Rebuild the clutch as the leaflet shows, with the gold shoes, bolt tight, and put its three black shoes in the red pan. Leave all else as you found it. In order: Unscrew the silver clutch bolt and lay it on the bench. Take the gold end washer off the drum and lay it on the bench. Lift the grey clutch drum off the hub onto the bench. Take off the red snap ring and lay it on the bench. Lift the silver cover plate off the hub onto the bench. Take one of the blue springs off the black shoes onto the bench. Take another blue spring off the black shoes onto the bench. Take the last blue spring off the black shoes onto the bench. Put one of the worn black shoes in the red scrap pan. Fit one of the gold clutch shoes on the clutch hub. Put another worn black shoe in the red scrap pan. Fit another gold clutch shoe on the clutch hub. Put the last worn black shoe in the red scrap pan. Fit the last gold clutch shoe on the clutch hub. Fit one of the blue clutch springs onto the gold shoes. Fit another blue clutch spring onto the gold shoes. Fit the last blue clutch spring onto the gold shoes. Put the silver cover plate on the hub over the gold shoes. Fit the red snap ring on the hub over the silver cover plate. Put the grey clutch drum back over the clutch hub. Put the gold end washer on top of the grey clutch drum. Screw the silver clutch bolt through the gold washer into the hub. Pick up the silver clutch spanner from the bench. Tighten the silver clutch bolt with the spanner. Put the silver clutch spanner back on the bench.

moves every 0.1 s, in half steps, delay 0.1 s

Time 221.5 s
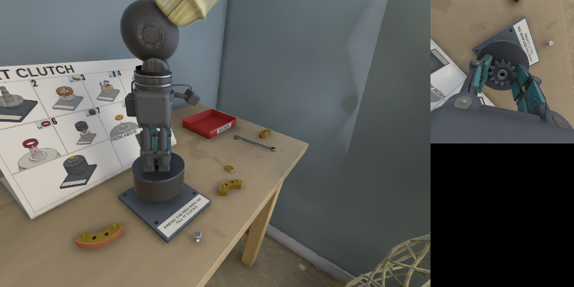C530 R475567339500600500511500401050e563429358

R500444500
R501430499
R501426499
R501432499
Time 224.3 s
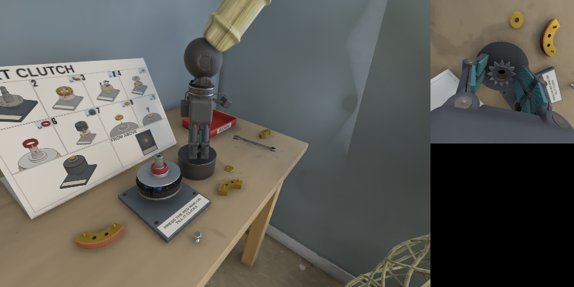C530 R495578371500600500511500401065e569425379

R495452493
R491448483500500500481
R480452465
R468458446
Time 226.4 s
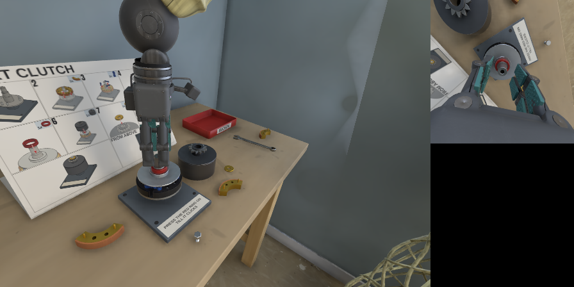C530 R475564339500600500511500401046e564427358

R499530499
R500522500
R500514500
hold
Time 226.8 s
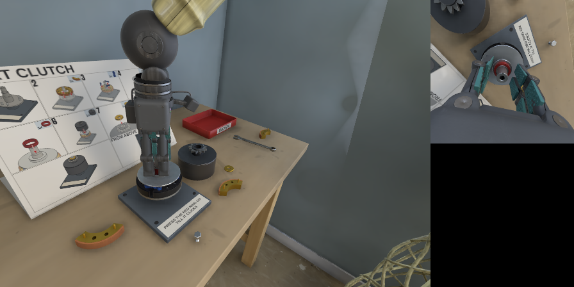C530 R475570339500600500511500401046e561431357

hold
R501500499501500501474
hold
hold
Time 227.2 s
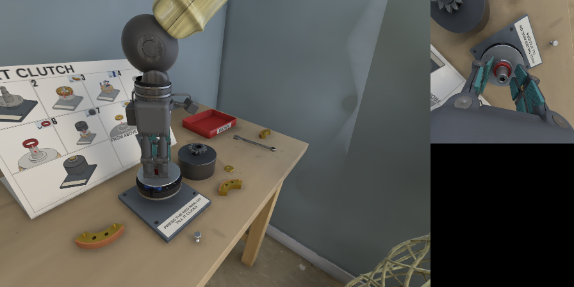C530 R475571339500600500511500401043e561431357

R501498499
R501496499
R501490499
R501482499
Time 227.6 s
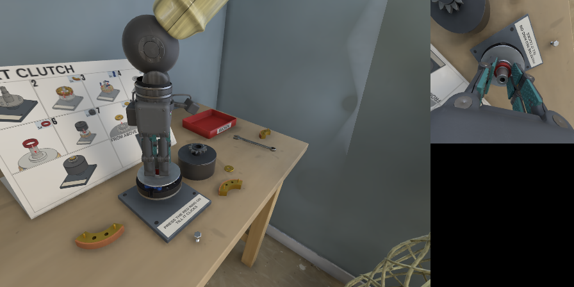C530 R475571339500600500511500401031e561431357

R501472499
R501464499
R501476499
R500486500
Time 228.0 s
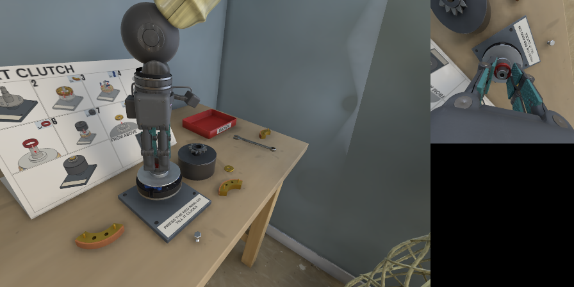C530 R475567339499600500511500401031e563428357

R499492501
hold
hold
hold
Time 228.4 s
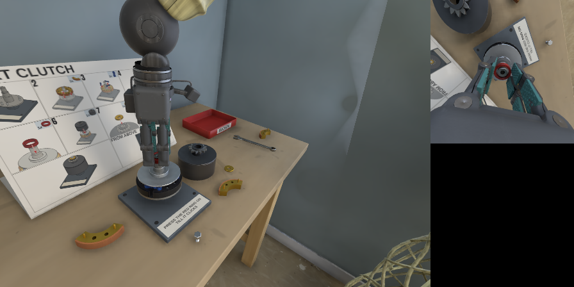C530 R475565339500600500511500401031e564427357

R501482499
R501466501
R506462517
R510476536e513486533
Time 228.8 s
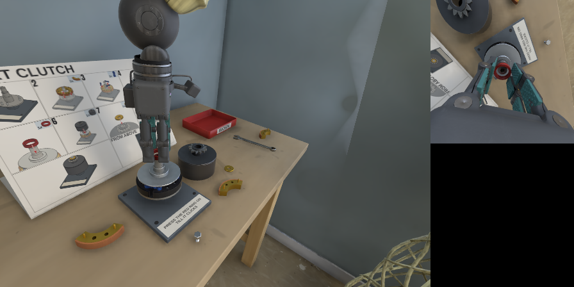C530 R475561339499600500511500401031e565425357

R514498559
R517516579
R524526595
R529532605
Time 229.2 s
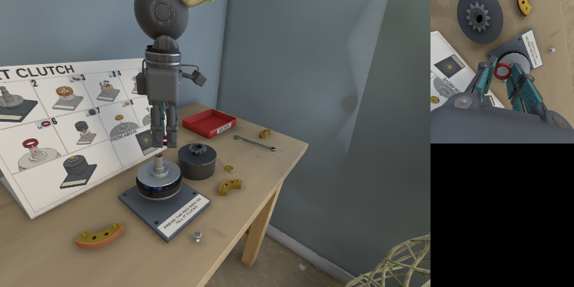C530 R478560351499600500511500401031e568423366

R529534611
R526536611
R526542608501500499500
R527548604
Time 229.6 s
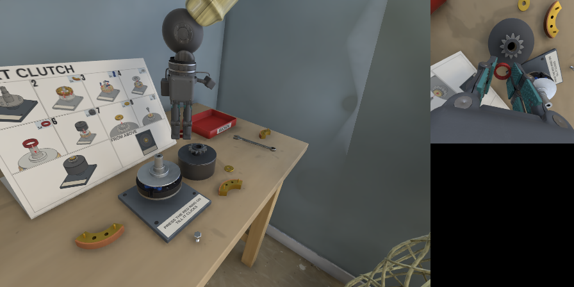C530 R483567375499600500511500401031e570425381

R525556591
R519562577
R514562556
R509554538
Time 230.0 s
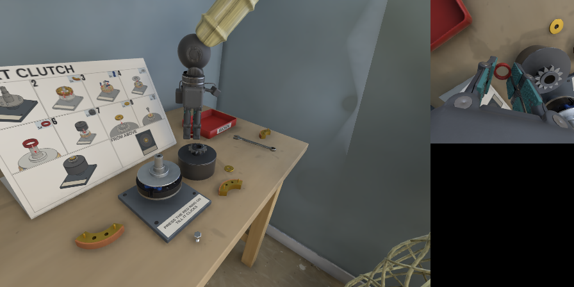C530 R489580395500600500511500401031e569432394

R506548520
R503542506e485530513
R501530499e489522509
R500518500499500501514e494512503
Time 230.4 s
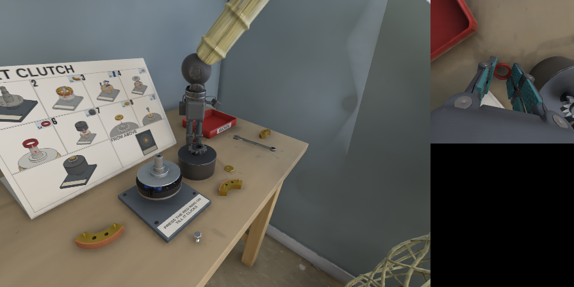C530 R490591401500600500511500401031e565439398

R501506499e497504500
Re499502501
R501498499
hold
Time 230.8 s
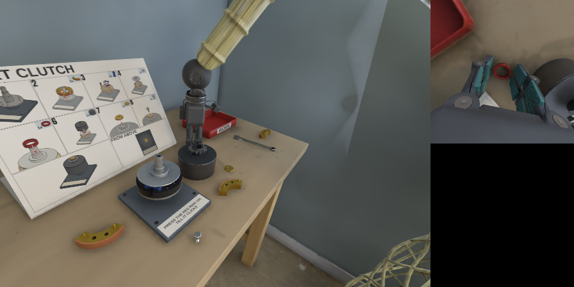C530 R490593401500600500511500401045e564440398

hold
R501482499
R501464499500500500507
R500450497
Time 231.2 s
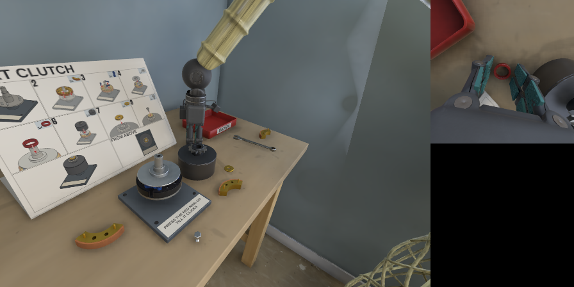C530 R490592401500600500511500401045e565440398

R500444492
R496436478
R490432458
R484434431501500499500
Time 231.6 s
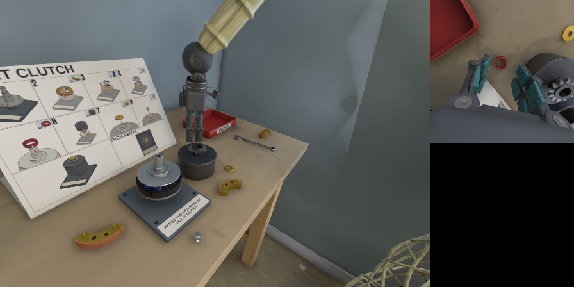C530 R490582399500600500511500401052e570432397

R479442410
R474452398
R474460392
R474464392e492488438
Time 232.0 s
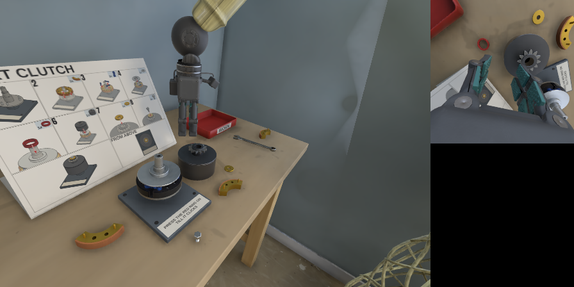C530 R485568381500600500511500401052e571425384

R474466392e493492439
R474472389e492496435
R473482391e487502434
R476500402e482512440
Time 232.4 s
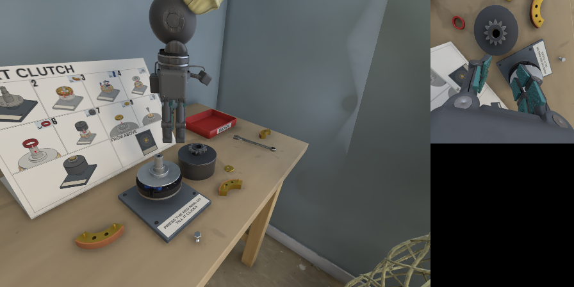C530 R480561360500600500511500401052e569423370

R481518420e478520450
R488528451e480522468
R495528476e485518486
R500518494
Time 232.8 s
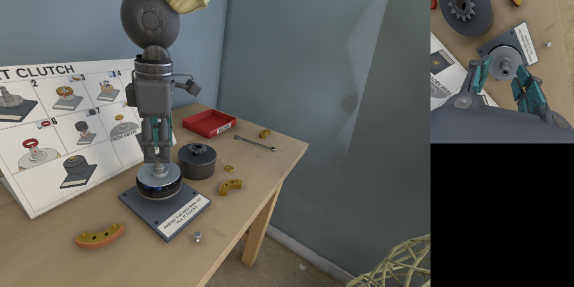C530 R475563340501600500511500401052e564427358

R500506500
hold
hold
R500510500
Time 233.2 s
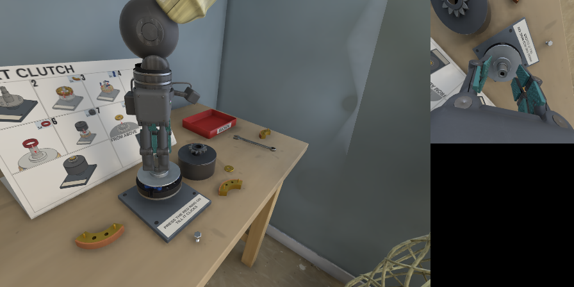C530 R475566339500600500511500401052e563428358

R500520500
R501528499
R501528499
R500522500
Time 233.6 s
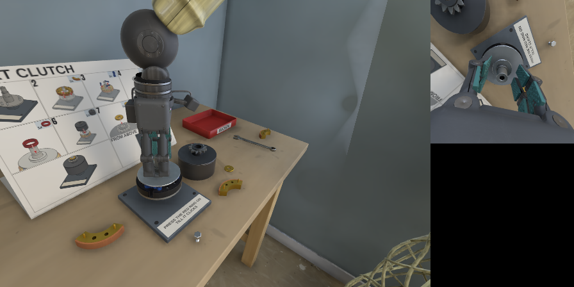C530 R475569339500600500511500401052e562430358

R500514500500500500482
hold
hold
hold
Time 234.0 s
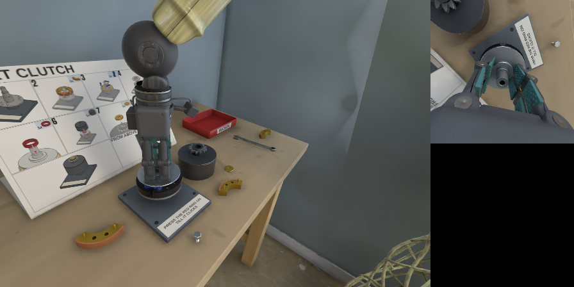C530 R475573339501600500511500401040e560432357

R501496499
R500482500
R500464500
R503448500
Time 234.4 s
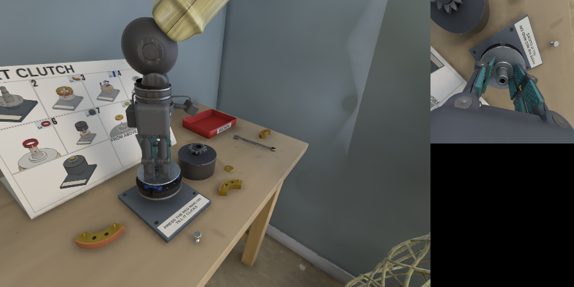C530 R475571339501600500511500401040e561432357

R501442499
R500442492
R499450480
R498470452
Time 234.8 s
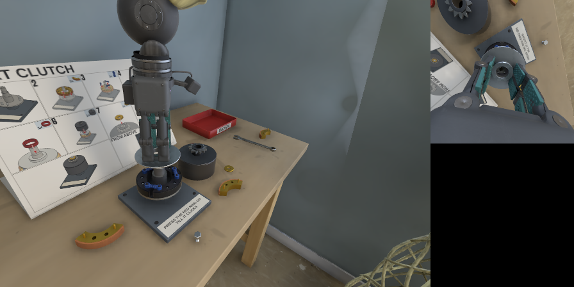C530 R475559338500600500511500401040e565426358

R494496424
R492530406501500501500
R493556401
R495572405
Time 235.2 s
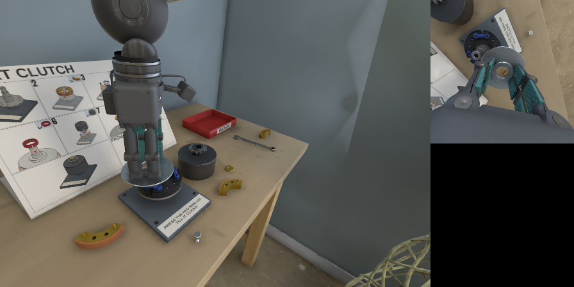C530 R473561322500600501511501401040e564426348

R495576411
R497574421
R496570431
R496560448
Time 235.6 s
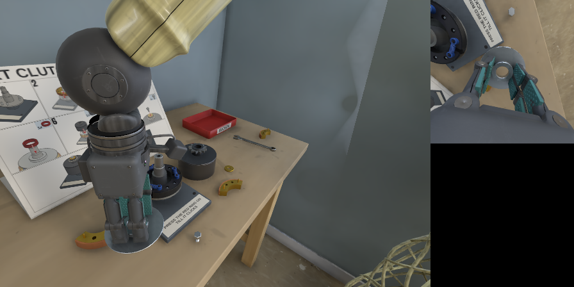C530 R472577303500600501511501401040e558438334

R499552466e481542482
R499546483
R500544494
R500530500
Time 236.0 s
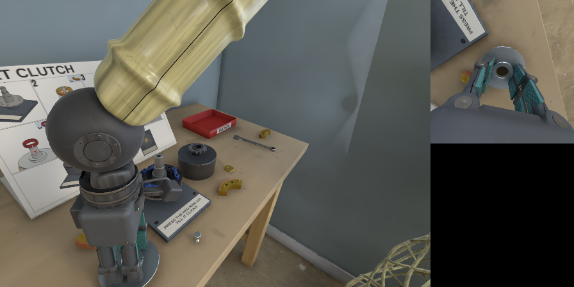C530 R471589297500600500511500401040e554448328

R501518499500500500513
R501506499
hold
hold
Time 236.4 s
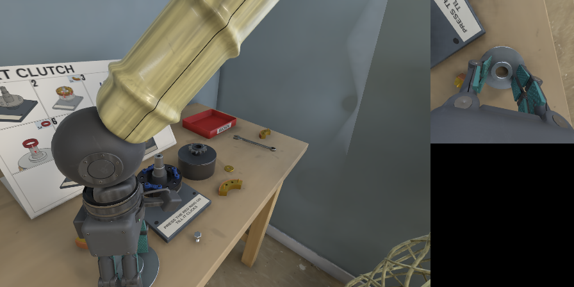C530 R472593297500600500511500401053e552451327

hold
hold
R500482500
R500464503
R500450508
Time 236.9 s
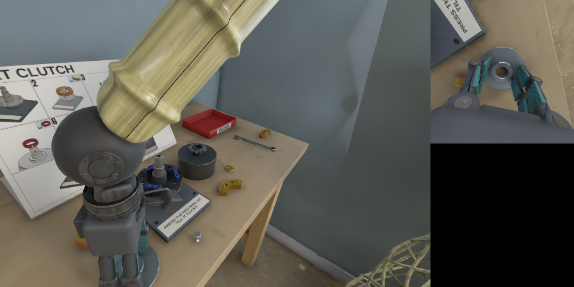C530 R472593297500600500511500401053e552450328

R499446518500502500493
R496444534500514500500
R492442550500526500500
R492438568500534500500
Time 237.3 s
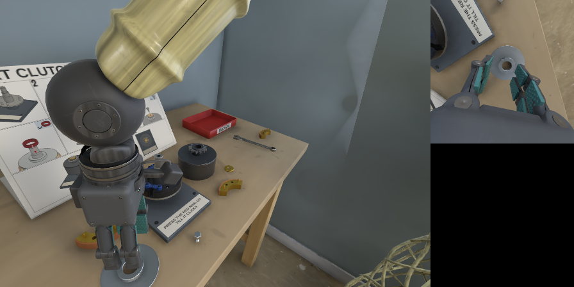C530 R471582300500600500509500400047e556442331

R488430584500540500500
R488426593500544500500
R487432597500546500500
R486454604501548499500
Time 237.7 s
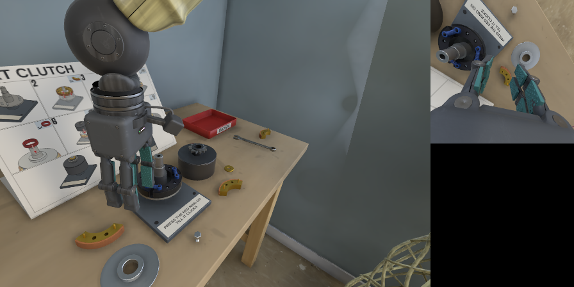C530 R469566318499600500478500402046e561433338

R485482608501548499500
R486518595500540500500
R488544576500530500500
R492548547501520499500
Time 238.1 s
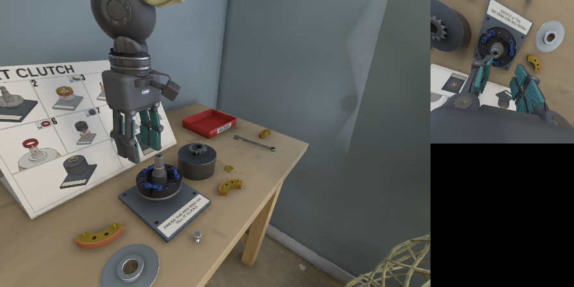C530 R466561340500600500447500415046e562431346

R497536524503512500500
R500516508501506501500
R503504500
hold
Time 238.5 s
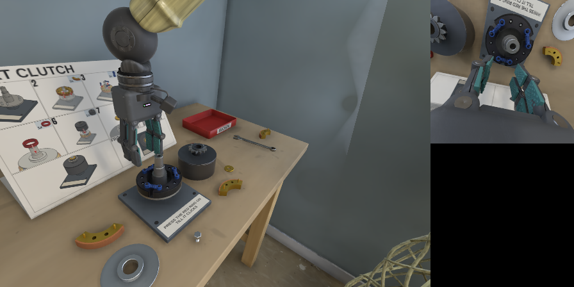C530 R465569347500600500438500422046e558435348

hold
hold
hold
hold
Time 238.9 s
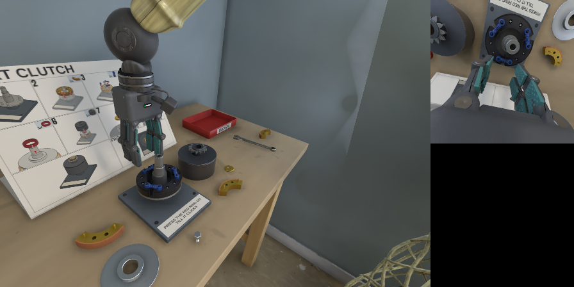C530 R465569347500600500438500422046e558435347

hold
R499498499
hold
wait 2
R501510499
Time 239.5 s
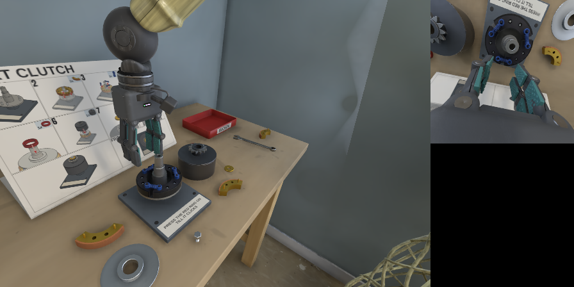C530 R465569347500600500438500422046e558435347

R501522499
R500528500
R500528500
R501522501
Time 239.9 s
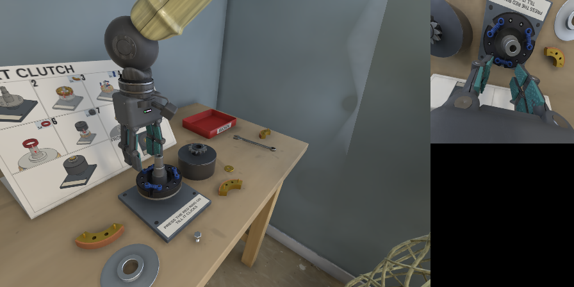C530 R465573347500600500438500422046e557438347

R500514500
hold
R501500499
R501498499500500500488
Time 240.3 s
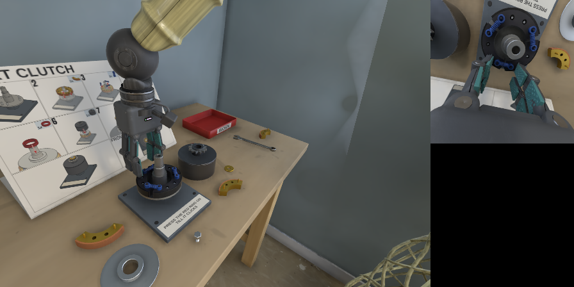C530 R465577347500600500438500422046e556440347

hold
R500500500
hold
R500498500
R500482500
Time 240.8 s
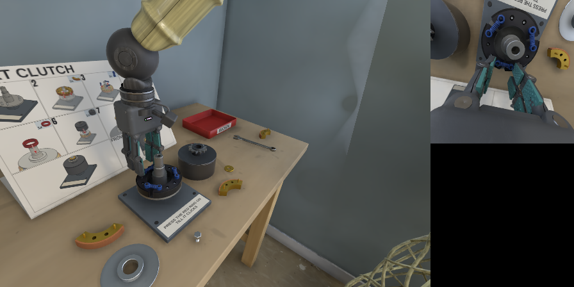C530 R465576347500600500438500422036e556440347

R498466496
R488460484
R472472466
R450500446
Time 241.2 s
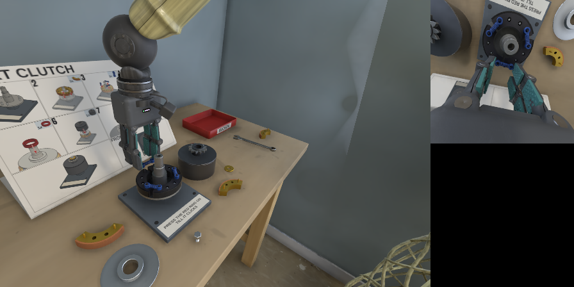C530 R464572347500600500438500422036e557437346

R435528429
R432550426
R439564433
R455564448
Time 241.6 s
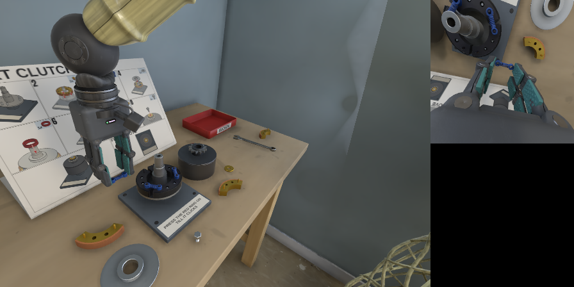C530 R451575332501600500438501422036e551450338

R469558463
R482552481
R494548495
R499534499
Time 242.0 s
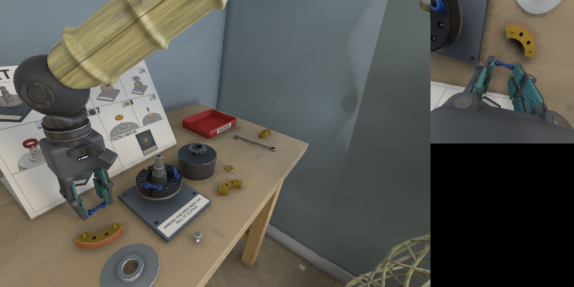C530 R443588324501600500438501422036e545466333

R500520500499500501509
R500508500
hold
hold
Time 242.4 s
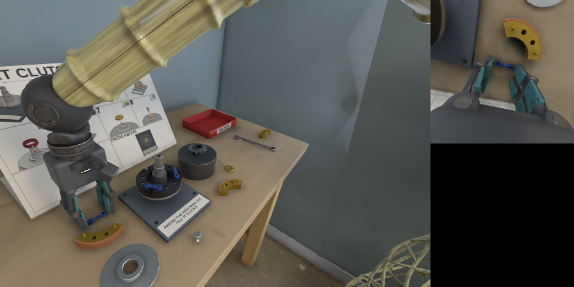C530 R443593324500600500438500422046e544470334

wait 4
R501500501
hold
hold
hold
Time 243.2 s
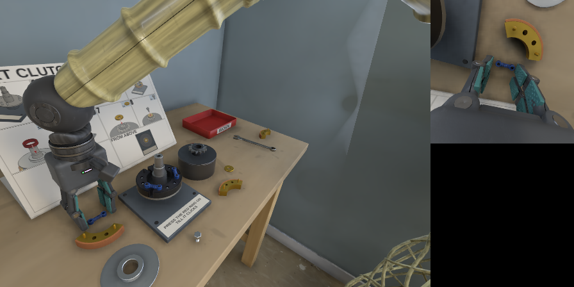C530 R443593324500600500438500422045e544470334

R500482500
R501464499
R507448498
R516442501500506500500
